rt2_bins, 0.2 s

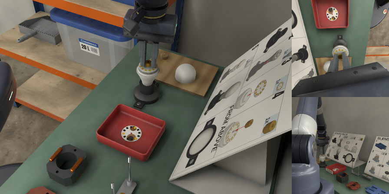R 500 169 116, 0 0 -100, -98 18 0, 15. Camera 493 -394 547, 1 71 -70, 100 3 3

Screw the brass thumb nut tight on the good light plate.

0 128 127 128 128 128 127 231
